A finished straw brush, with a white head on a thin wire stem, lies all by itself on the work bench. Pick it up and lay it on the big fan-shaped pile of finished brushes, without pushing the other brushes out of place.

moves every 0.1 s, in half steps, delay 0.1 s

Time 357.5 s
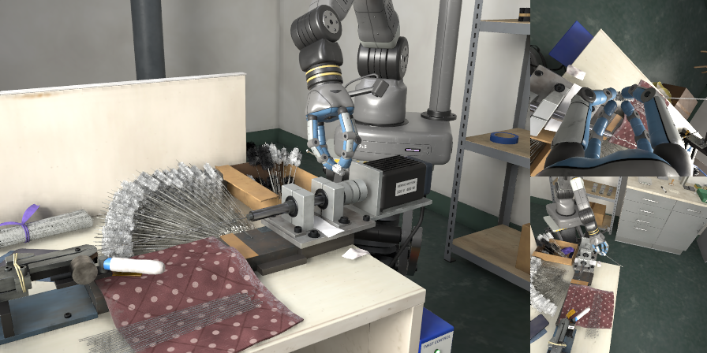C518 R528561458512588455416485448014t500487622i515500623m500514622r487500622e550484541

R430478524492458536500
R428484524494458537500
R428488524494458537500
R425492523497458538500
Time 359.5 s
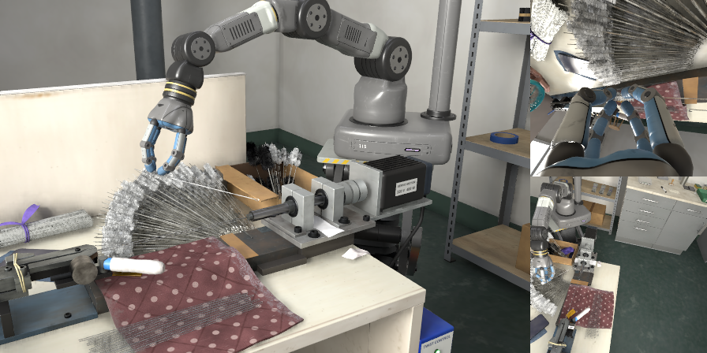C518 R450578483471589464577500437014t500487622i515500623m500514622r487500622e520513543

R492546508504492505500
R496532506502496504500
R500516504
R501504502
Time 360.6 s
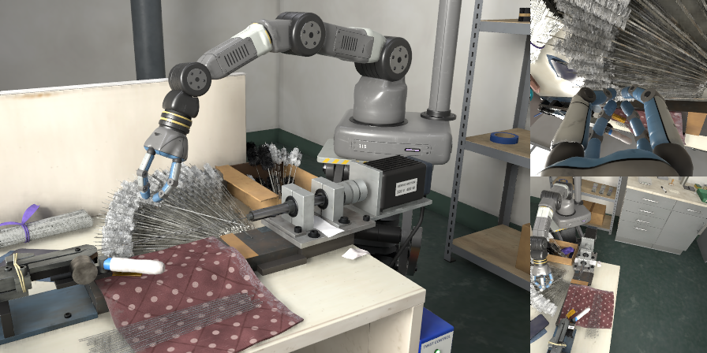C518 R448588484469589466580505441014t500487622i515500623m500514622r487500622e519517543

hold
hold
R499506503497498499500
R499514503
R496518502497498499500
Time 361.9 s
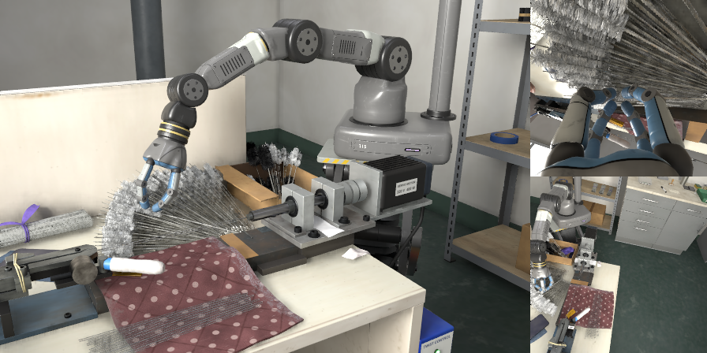C518 R447593484471588463582503443018t500484623i516500623m500515622r485500622e517521544

Ri503500500m500504501r496500501
Rm500501500
R503494501
R504480505
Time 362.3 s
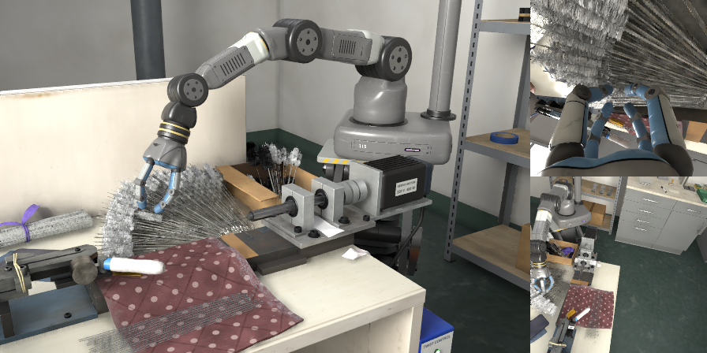C518 R448593484471588463582503443027t500480623i520500623m500520623r480500623e517521544

R507462506t500495500i506500500m500506500r494500500
R513442505t500487500i513500500m500513500r487500500
R519428505
R521424504m500509500
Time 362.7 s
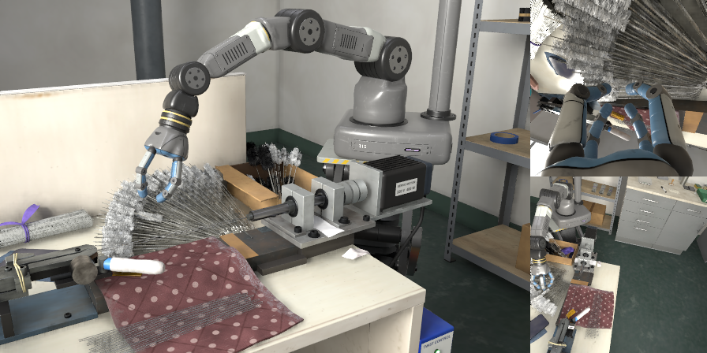C518 R449584485471588462582503443041t500472624i527500623m500527623r473500623e520511545

R521432504
R518444501
R513458501
R509476501
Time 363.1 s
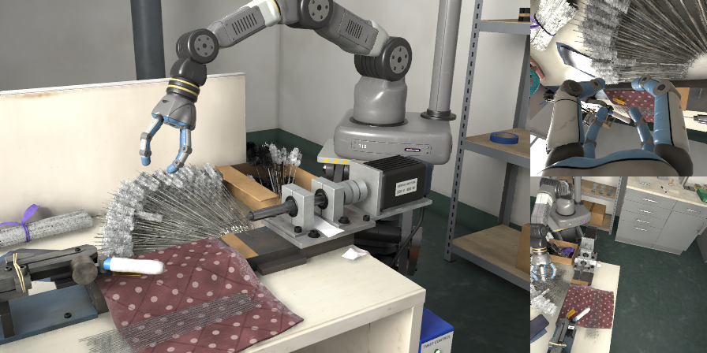C518 R453570485471588462582503443053t500467623i533500623m500533623r467500623e524502546

hold
R501498502
hold
hold
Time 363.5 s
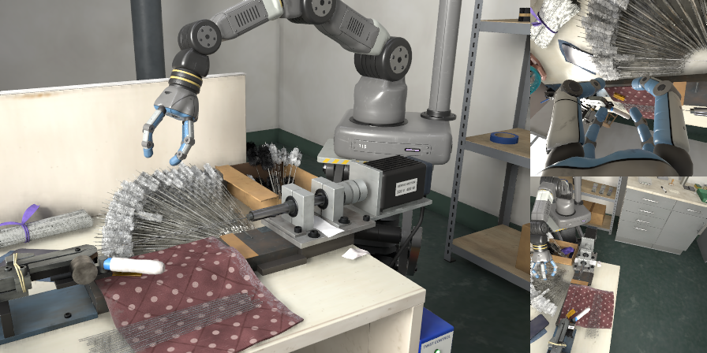C518 R454569485471588463582503443053t500467623i533500623m500533623r467500623e524501546

hold
hold
hold
hold
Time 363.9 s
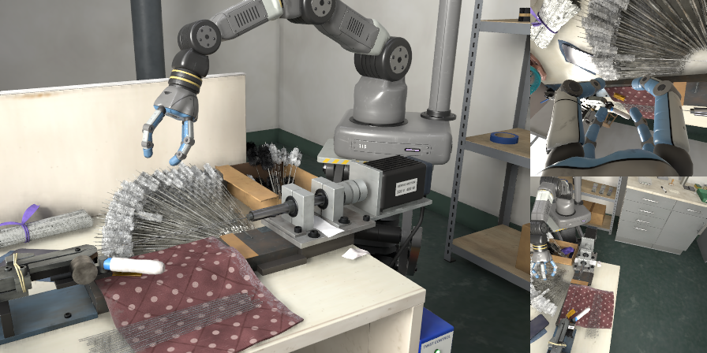C518 R454569485471588463582503443053t500467623i533500623m500533623r467500623e524501546

hold
hold
hold
hold
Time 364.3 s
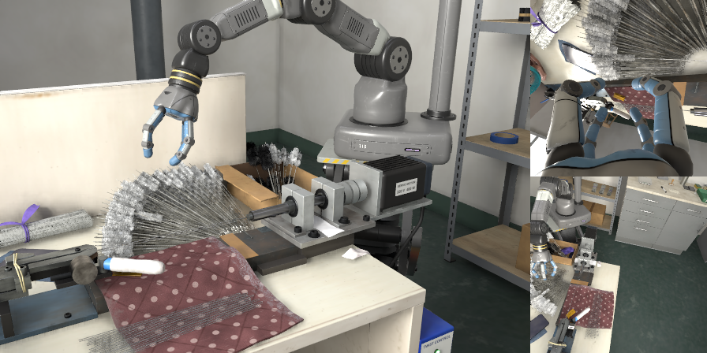C518 R454569485471588463582503443053t500467623i533500623m500533623r467500623e524502546

done
